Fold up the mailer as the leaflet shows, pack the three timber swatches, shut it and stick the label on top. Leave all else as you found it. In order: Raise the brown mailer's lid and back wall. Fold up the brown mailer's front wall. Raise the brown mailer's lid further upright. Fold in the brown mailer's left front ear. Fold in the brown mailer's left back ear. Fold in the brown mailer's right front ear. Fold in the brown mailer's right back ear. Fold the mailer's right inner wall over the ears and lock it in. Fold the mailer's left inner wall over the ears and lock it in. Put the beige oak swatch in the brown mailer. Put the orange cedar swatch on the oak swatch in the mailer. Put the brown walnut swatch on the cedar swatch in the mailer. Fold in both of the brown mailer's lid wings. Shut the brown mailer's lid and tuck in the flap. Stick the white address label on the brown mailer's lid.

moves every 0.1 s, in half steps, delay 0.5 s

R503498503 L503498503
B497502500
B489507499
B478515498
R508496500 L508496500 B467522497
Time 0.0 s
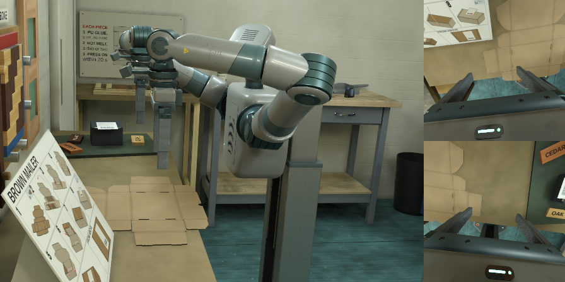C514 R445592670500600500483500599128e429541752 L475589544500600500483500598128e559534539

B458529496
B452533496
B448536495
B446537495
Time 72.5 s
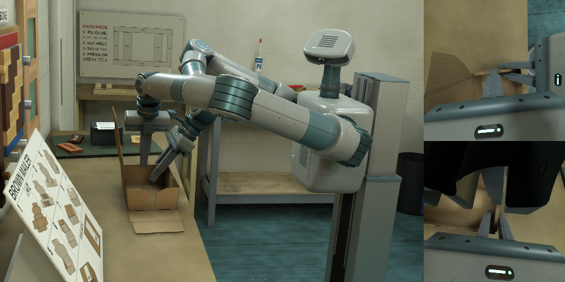C514 R459632635442581493475491596019e489542717 L454620633492597524597501526000e516550554

L506518500
L506488500e497486514
L504482501
L504482501
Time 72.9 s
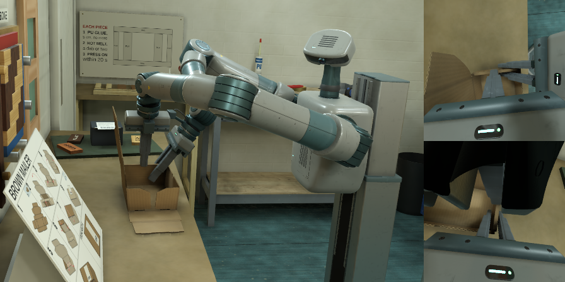C514 R459632636442581493475491596019e489542717 L454620633492597524597501526000e516550554

hold
L506490500499500501500
hold
hold
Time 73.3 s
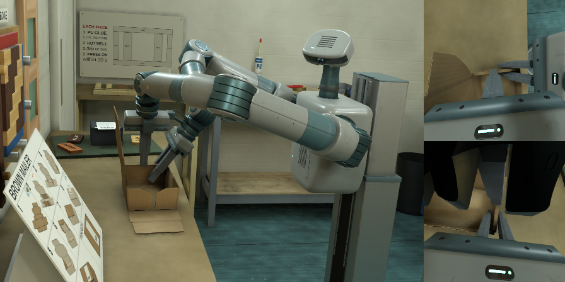C514 R458632636442581493475491596019e489542717 L454620633495597523597499526000e516549555

L513482457497480497500
R503494500499500499500 L525466416497460494500
R503462500497502492500e506482517 L534462380494440492500e563468428
R504426498494502483503e515468534 L538474370496432490500e568470429
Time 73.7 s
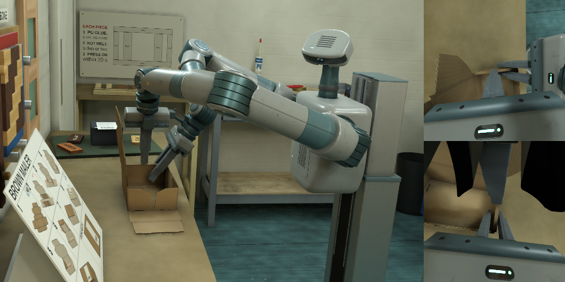C514 R459632636442581493475491596019e489541717 L455618633494597522597500526000e516548555

R501398501491504478500e518460545 L540486369494426489500e566474433
R500392503492502476500e518466545 L538494370493424487500e565482438
R500420500499488477500e508484535 L538494370491424489500e562486443
R500456497509468481478 L537496372491424489500e561488448
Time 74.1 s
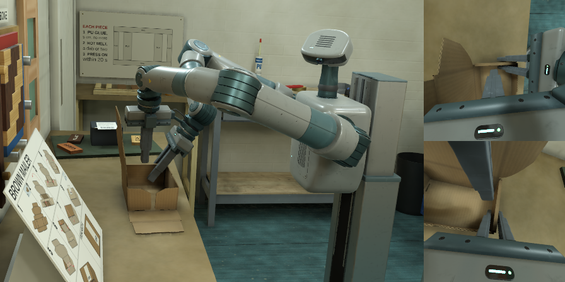C514 R459632636442581492475491596019e489541717 L456615625493598520593499538000e519546552

R497486494518444484500 L537498372493424490500e558492451
R494498494527426484500 L535504373493424487500e554496455
R494502494528416482500 L533510373493424487500e549500461
R494502497531412482500 L530514373493424487500
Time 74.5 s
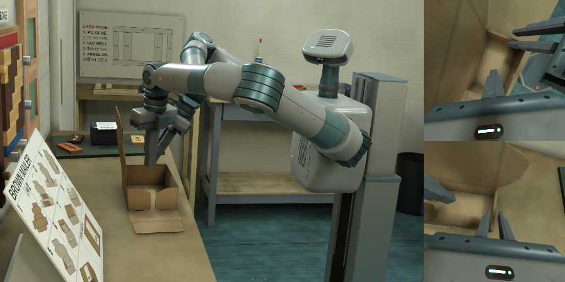C514 R459616635452587490476498597022e492535723 L462612604492599514570496572000e531541540

R496502499531412482500 L530520373491424489500e539524460
R496500499531412482500 L530526373493426490500e534538455
R496500499532410481500 L531550372494440492500
R496500499532410481500 L530572376496458493500
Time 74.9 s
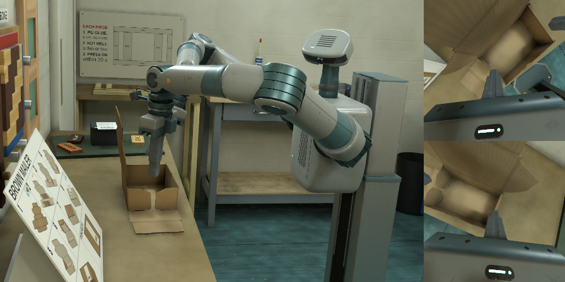C514 R458613634465593487447492585000e491536727 L468612582494600507533495594000e541539531

R494500500532410481500 L526578400e526572453
R493500502529414481500 L520566427499490499500e519564463
R493498504527424484500 L513542457
R496498504520440488500 L509524479
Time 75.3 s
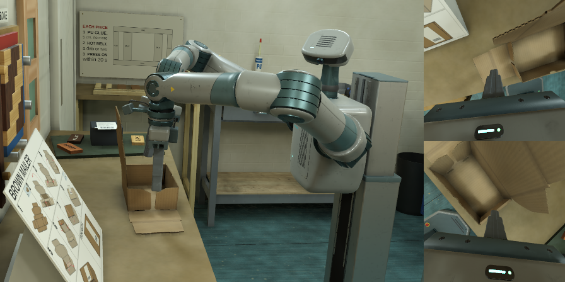C514 R457613634481598490413488548000e488542724 L472616562498600502491498600000e549542523

R499498504513462493500
L503502500
hold
hold
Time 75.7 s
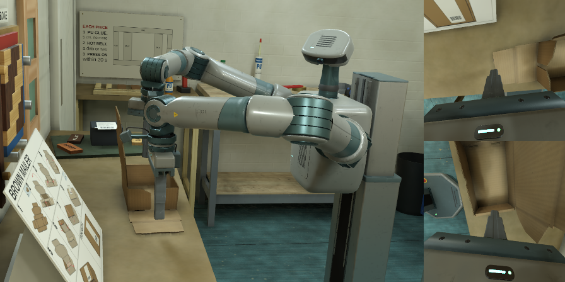C514 R455614633495600502400495499000e486547715 L476628545500600501477499597000e555552515

hold
hold
hold
R503496503
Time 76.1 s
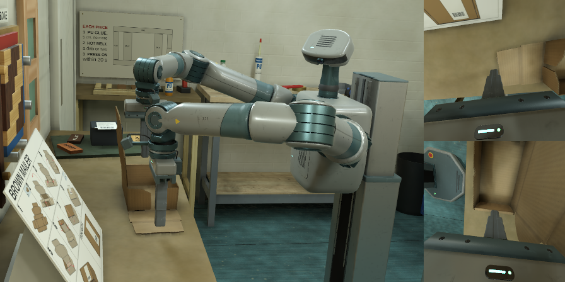C514 R455614634498600508403500477000e486550708 L476630543500600500477500597000e556555513

R506496503 L502494504
hold
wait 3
R500522503e497510497 L503524503
R500542503 L504548504497500500500
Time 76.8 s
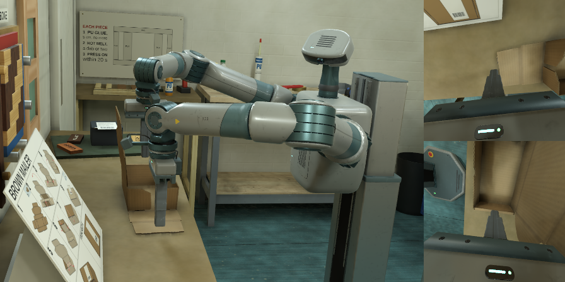C514 R455613634498600508403500477000e486550708 L476630543500600500477500597000e556555513

R500552503 L506554506
R501544501 L502542507
R502530504 L502522510
R503522503 L500508514
R503524503500500500500 L499502516
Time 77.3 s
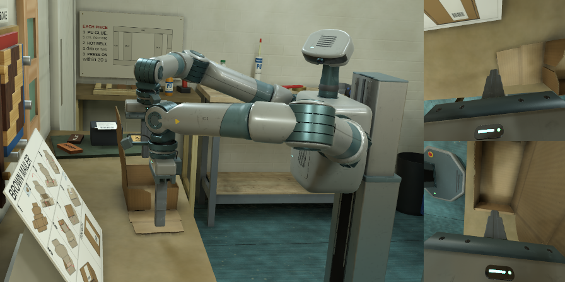C514 R455615634498600508403500477000e486549708 L476631544500600500477500597000e556555513

L498500517
L497490514
L496478516504500501500
L495460520517500502500
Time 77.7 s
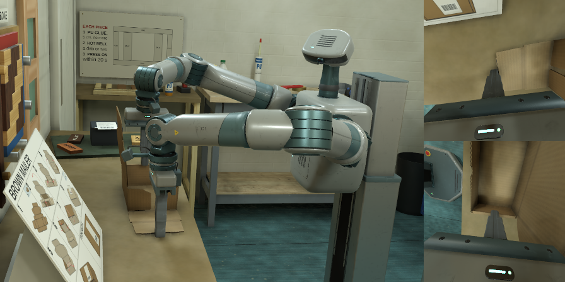C514 R455620634497600508403499477000e485552709 L477638544500600499477501597000e555558513

L494446527531500508500
L490438540544500512500e538512478
L488438550548500513500
L486458558551502513500
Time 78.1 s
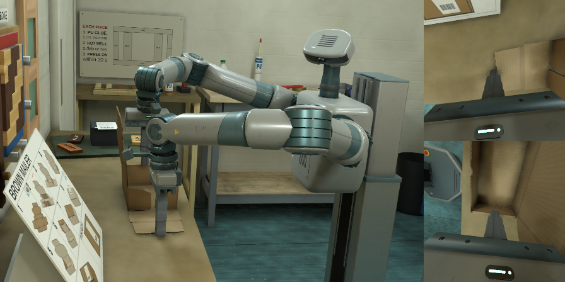C514 R455620633497600508403499477000e485552708 L477638545500600498477502597000e554558513

L486484561551502513512
L486516558551502513500
L487526551550500512524
L488508550547500512500
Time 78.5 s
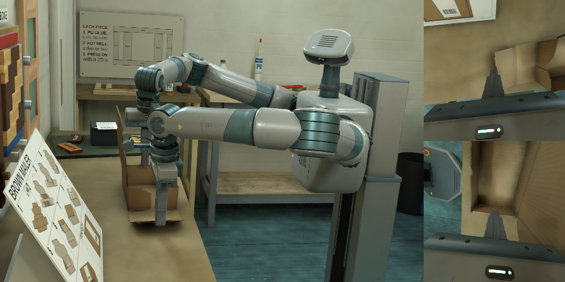C514 R455620633497600509403499477000e485553708 L476628549496598517476482595000e559558511

L487480551540498510535
L486458561531500508500e499512499
L485454571520498508525e490496504
L485460580509490514500e506488500
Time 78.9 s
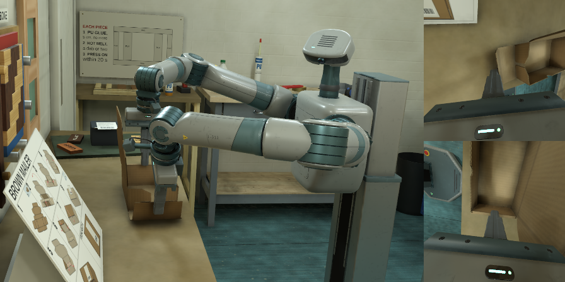C514 R455620634497600508403499477000e485553709 L473628558490589544479455587000e562566507

L488470585499480524500e522486494
L489482587491474533500e528480494
L493492585484472534492
L496504568474478527500
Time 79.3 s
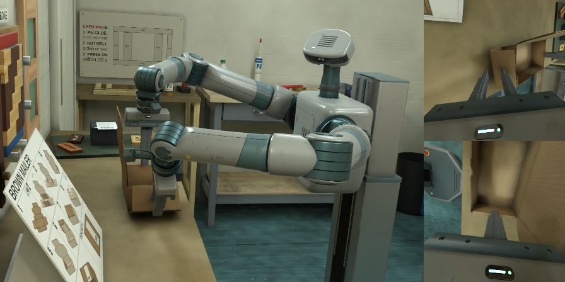C514 R455620634497600508403499477000e485553708 L472625565486580559481439577042e564570506

L501514545465482519500
L503526528458486512500
L505534518454488511506
L503536511451490508500
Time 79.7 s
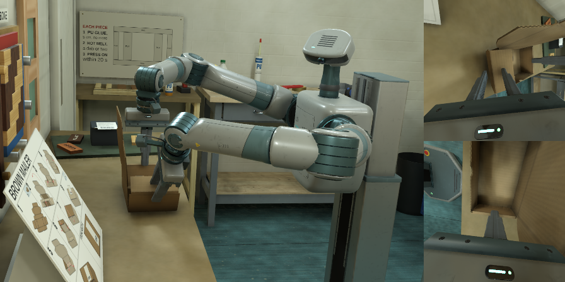C514 R455620634497600508403499477000e485553708 L469621578469577556481438576043e566567505

L503534506448494505500
L501526499448494503496e431442555
L503518494448496503488e432440560
L504510493449496507500
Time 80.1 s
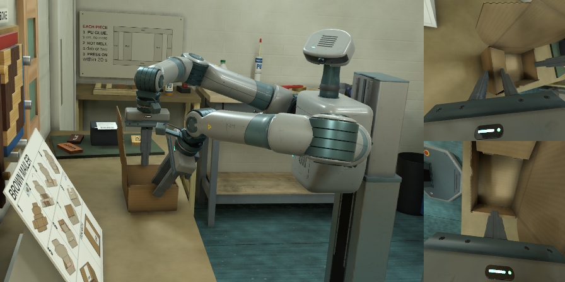C514 R455620634497600508403499477000e485553708 L469623586455581537479450584035e566561507

L507506493449498510480
L508502491454498511500
L508498488459500508500e452476548
L507498490472500503500e465490530
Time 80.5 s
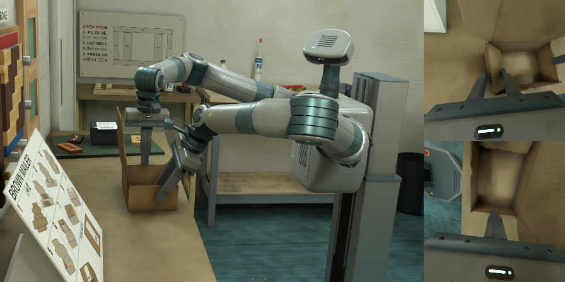C514 R455620634497600508403499477000e485553708 L470628587451586511477475594042e557552514

L504500490483500500487
L504500493
R503516500
R505484486497500497500 L503500497
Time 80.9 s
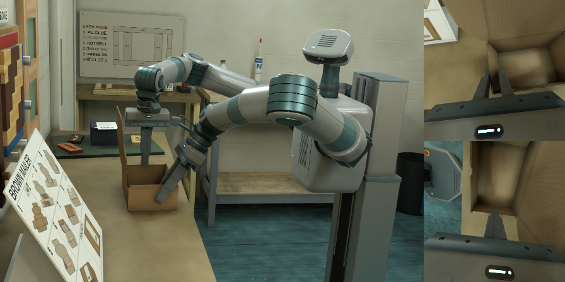C514 R455620634497600508403499477000e485553708 L471629586446583487477500597023e547544524

R512450462491500497500 L503500497497498497493
R522440419483500495500e516484454 L501500499497498497504
R533448382474500495500e516494435
R538474359470500494500e514512419
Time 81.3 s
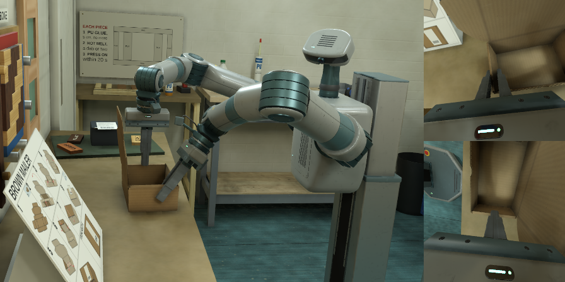C514 R455620634497600508403499476000e485552708 L471629585444581480477508597017e543543527

R538490348469500492500e515526415 L501500501497500500504
R536498346469500492500e516532411 L501500501
R536504349470500494500e519536408
R535510368477500495500e523534412
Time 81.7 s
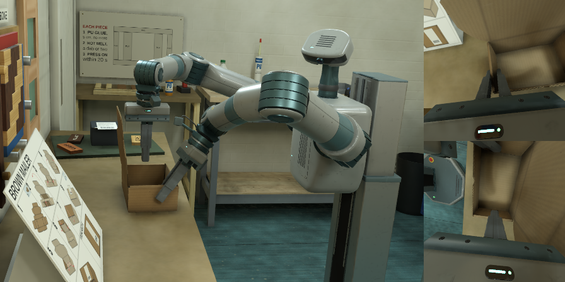C514 R457613623500600501403500476000e487550702 L471629584445581480476508597016e543543527

R529520395486500497500
R518532435492500500500
R509540467
R503544491
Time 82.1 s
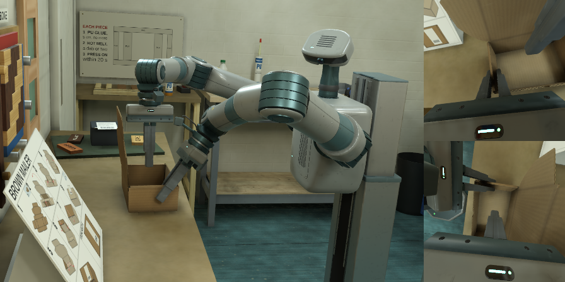C514 R462612601503599487403500476000e489553692 L471629584445581480476508597015e543543527

R501542501 L500500503
R500534506 L501502501
R500540506 L501504501
R500542506 L500506503
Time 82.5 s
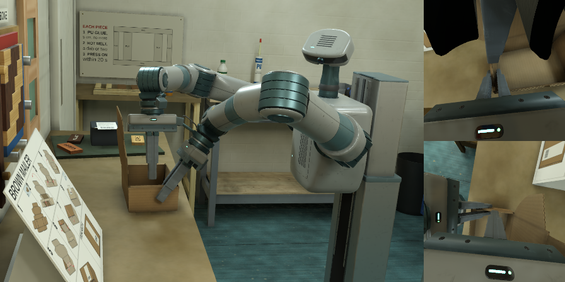C514 R466616584505598479403500476000e493558678 L471629584445581480476508597014e543543527

R502542504 L502508504
R502542504
L502510504
R502544504504500498500
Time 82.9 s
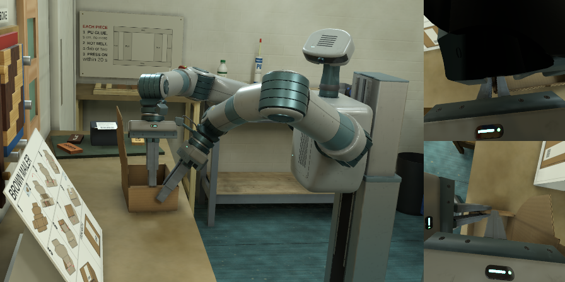C514 R466619584504597477403499477000e491561679 L471629584445581480476508597012e543543527

hold
hold
hold
R502518504 L499506504500500497510
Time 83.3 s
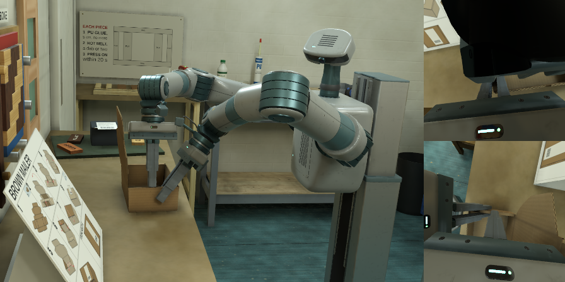C514 R466620584504597476403498477000e491562680 L471629584444581479476509597012e542543527

R500494511e507488493 L499506504500500497507
R495466548e495470531 L497502503499500499500
R489442595e481454581
R488436637501502501500e468452629
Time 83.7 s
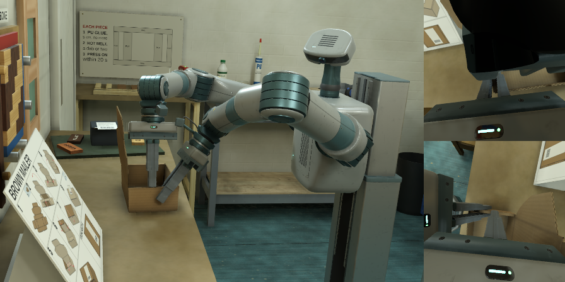C514 R466620584504597475403499477000e490562680 L471629584444580479476508597012e542544527

R488448660503506500500 L506488506500500500500
R485470669504518498500 L504464501506500494500
R480482669506528497500e481482653 L501432499512498487503
R477488669506538494500e491484654 L500404497518498484500
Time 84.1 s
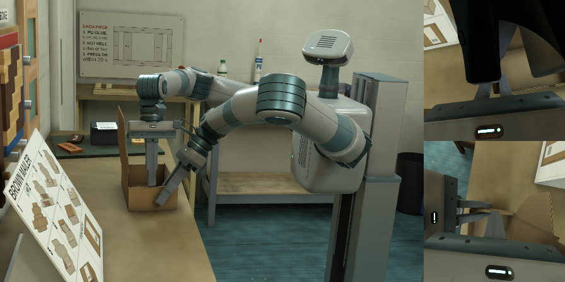C514 R465619587505597478403500477000e491561681 L471631584445581479476509597019e542544528

R476490670506544494500e499484649 L501396499519498483500
R473492673508548494500e509486644 L505416486518500484500
R471494672508550494500e516490637 L509444467517500485528
R470496670508550494500e521494631 L514464439517502485500
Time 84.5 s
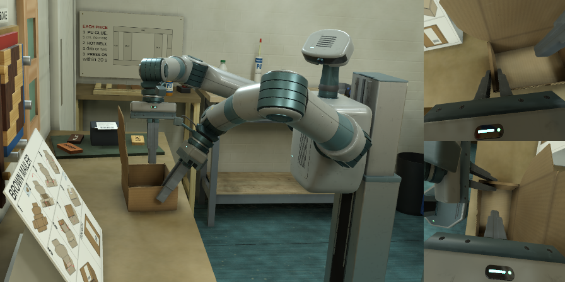C514 R463611612503598478402499482000e486554704 L471628584447582480476508597019e543543527

R468496669508552494540e527496625 L518470420518502484500
R467496668508554494540e531498618 L521468409519502483500
R466496669508554494540e535498611 L522468405518502481500
R463496669508554494540e538502605 L522468405519502480500
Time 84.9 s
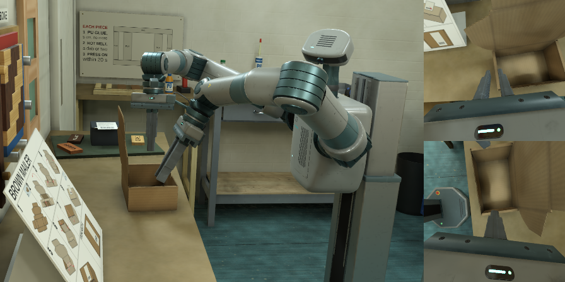C514 R459609639501598480400502506000e485550729 L471613583455589489476500597036e551537524

R463496669508554494540e539504598 L521468406518502481500
R463498669510556496540e540506591 L518472423515500484500
R464496668510556496533e540506583 L513480443511500488500
R464498668510556496500e540508577 L509486464507500493500
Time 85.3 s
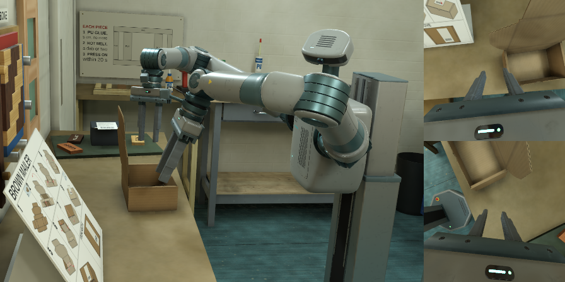C514 R453609666499599484407504536053e489549751 L474608570463593499477492597050e562542516

R464496668507556496500e540510571 L505492480
R463496669507556496500e538512564
R464496668507554496500e535512556
R466496669510554496500e532510547
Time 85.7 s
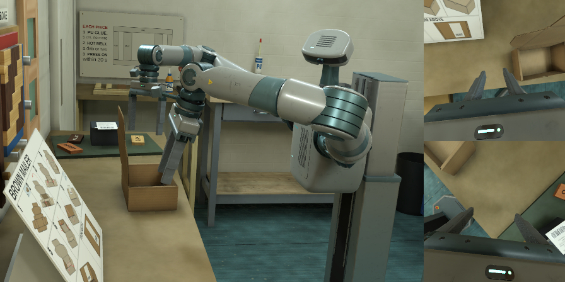C514 R447608693497599489422505563128e496549769 L477603555473596509477485596050e570547510

R465500663510554496500e525512538
R468526652508550497500e518520534
R473554632507544496500
R482572591506530497500
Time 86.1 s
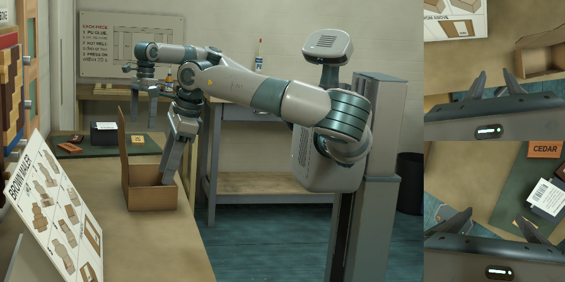C514 R441608720498600494446504584128e503551781 L477602552475596511476483596050e571549509

R491570550
R499552518
R502532504501502501500
hold
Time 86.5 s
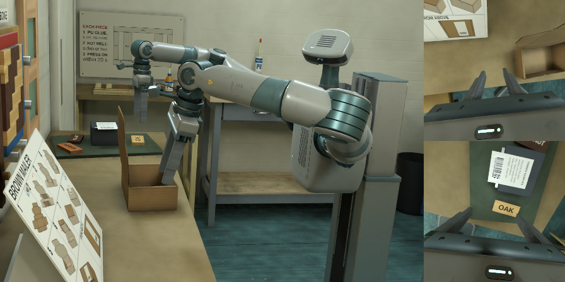C514 R435611749500600499476501597128e509554791 L477602552475596511476483596050e571549509

hold
hold
hold
hold
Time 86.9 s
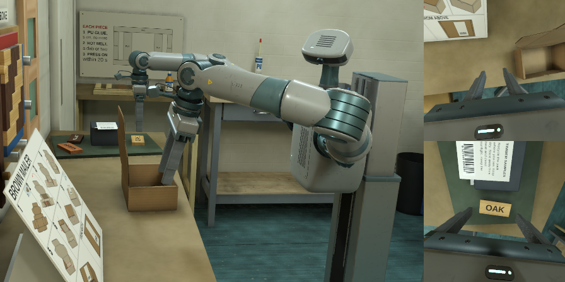C514 R433621755501600500482500598128e509558793 L477602552475596511476483596050e571549509

hold
R503498497 L503498500
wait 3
L501498499
hold
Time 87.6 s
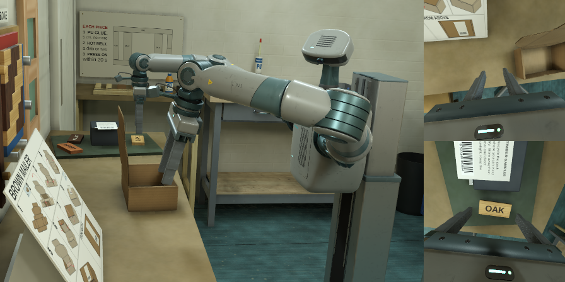C514 R433622755500600500483500599128e510559793 L477602552475596511476483596050e571549509

hold
R500532503 L503500500
R500564506499500501500
R500576506e496532507
R500560506e496524504
R500534503e496510499
